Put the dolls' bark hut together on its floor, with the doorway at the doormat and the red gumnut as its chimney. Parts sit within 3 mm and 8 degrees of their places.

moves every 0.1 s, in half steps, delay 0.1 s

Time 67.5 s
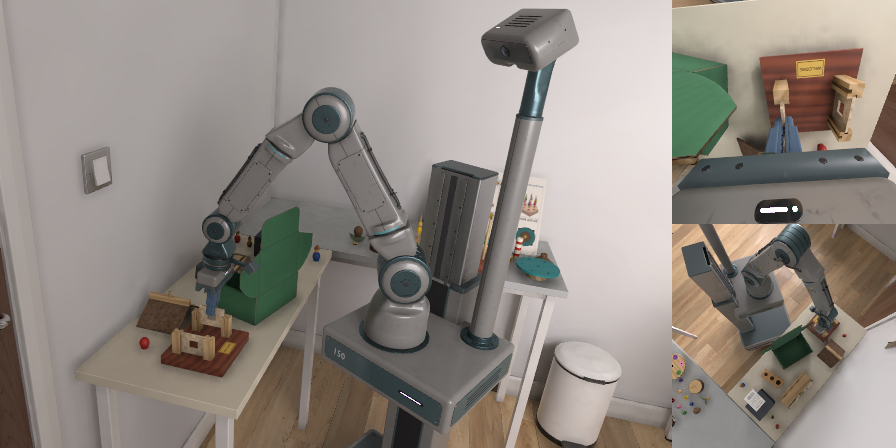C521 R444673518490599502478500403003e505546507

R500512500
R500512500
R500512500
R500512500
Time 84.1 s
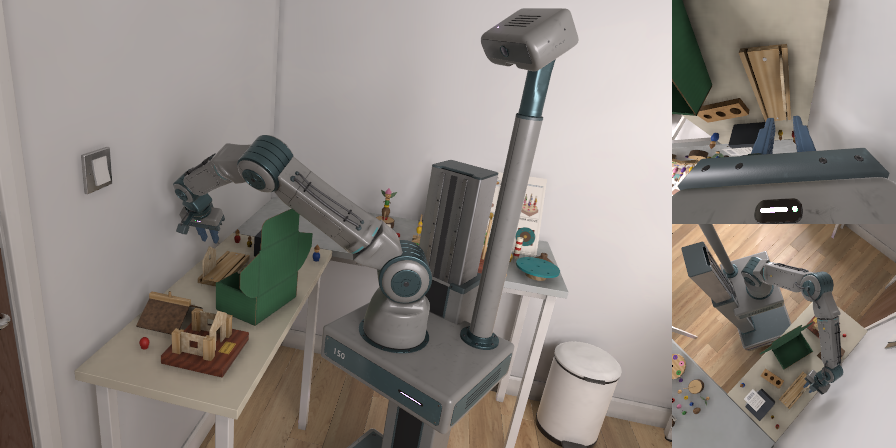C521 R426661601512586549403500523026e473575513

R498500499
hold
hold
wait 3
R501510498
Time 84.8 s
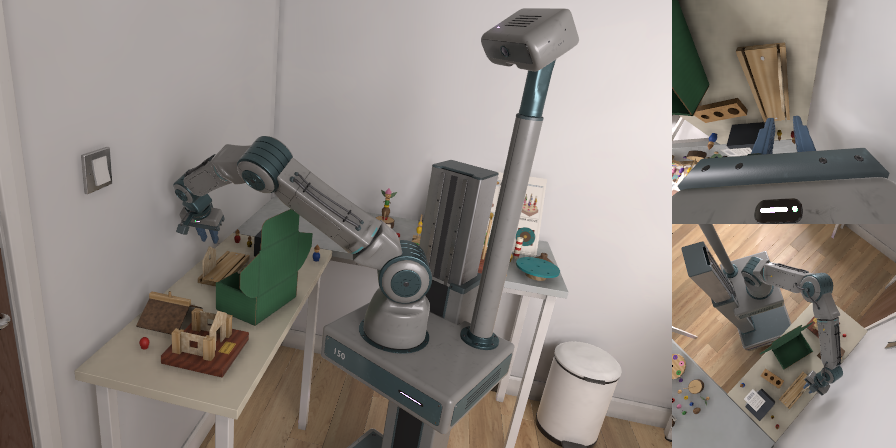C521 R425662602512586549403500523026e473576513

R501522498
R501538498
R500546500
R500538500
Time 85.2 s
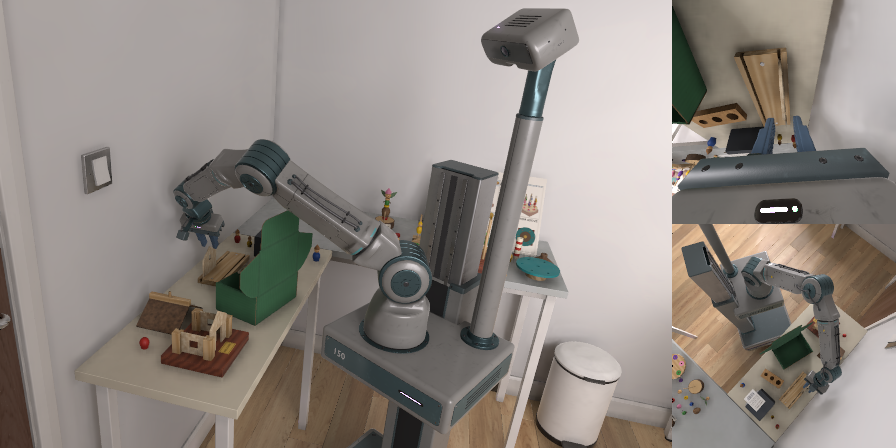C521 R425667601512586549403500523026e472578513

R500524500
hold
R502502501
hold
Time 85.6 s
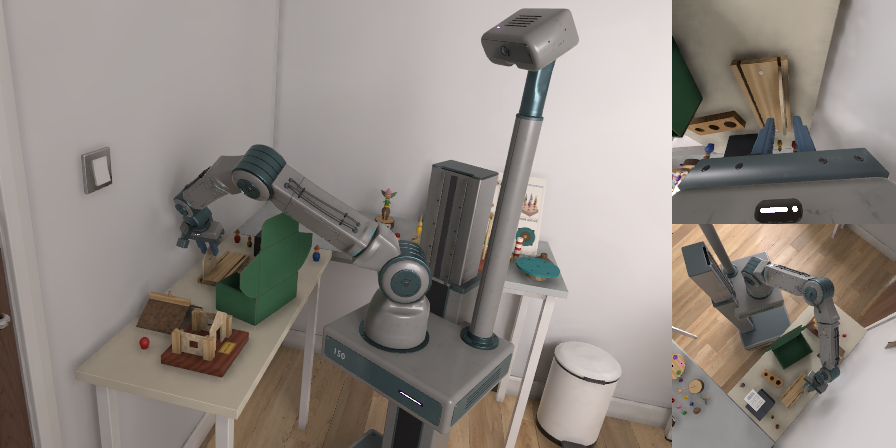C521 R425672601512586549403500523026e470581514

R500500500500500500474
hold
hold
hold
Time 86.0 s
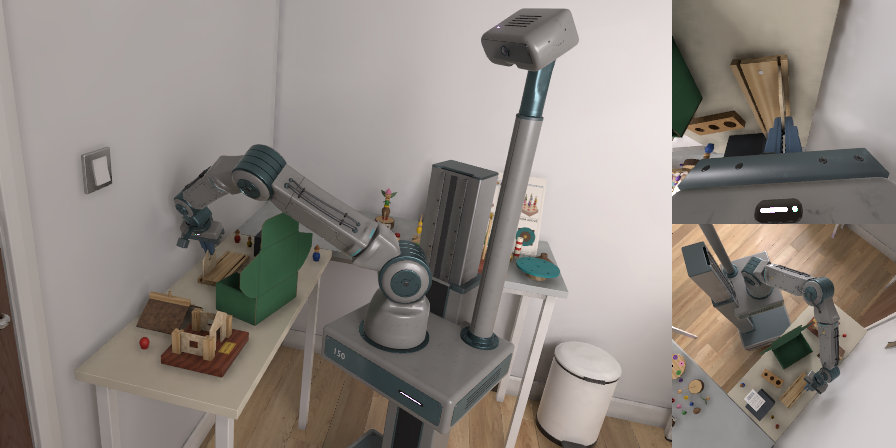C521 R425672601512586549403500523003e470581514

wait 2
R500486500
R501468498500498500500
R498442495500480500500
R496424486500460500500
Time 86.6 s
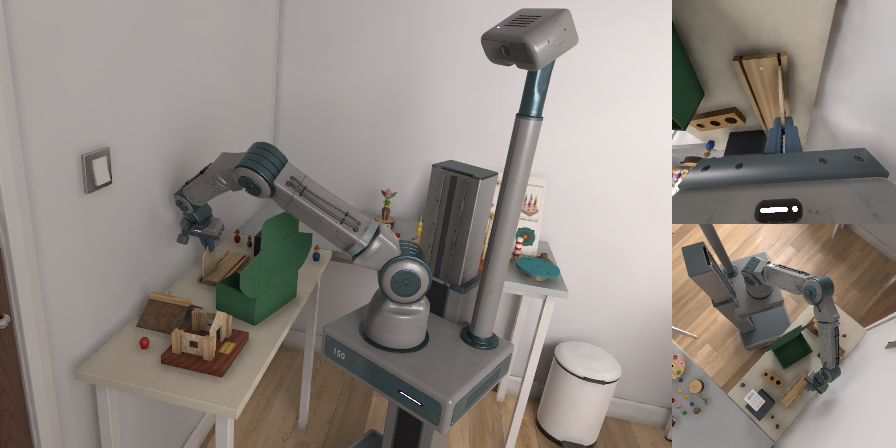C521 R425667601511586549402500521003e471579514

R496412470498444499500
R496414457498436499500
R497420448498432499500
R498428442500430500500
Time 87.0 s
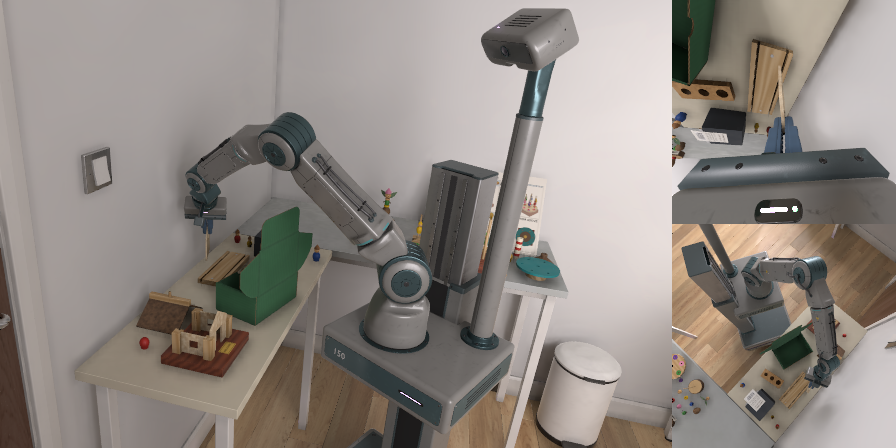C521 R424651595491587549402501481003e484562512

R500434438500430500500
R500440434498430499500
R499446431498430499500
R501450428498430499500
